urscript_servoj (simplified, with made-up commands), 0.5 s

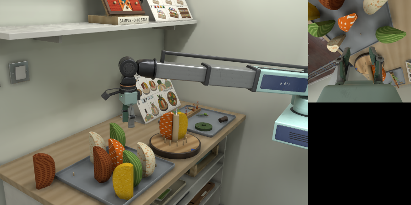R joints -45 96 187 184 0 -96 -15, 635 583 199, 0 -1 -100, 87 -50 0, 54. Torso joints 666. Base. Camera -81 1462 661, 53 -79 -32, -82 -56 2
servoj([-0.7845, 1.6804, 0.187, 0.184, -0.0047, -1.6833, -0.2680])
rq_move(112)
set_torso([0.666])
set_base([0.000, 0.000, 0.0000])

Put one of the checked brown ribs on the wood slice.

servoj([-0.8665, 1.6712, 0.235, 0.233, -0.0035, -1.6702, 0.6959])
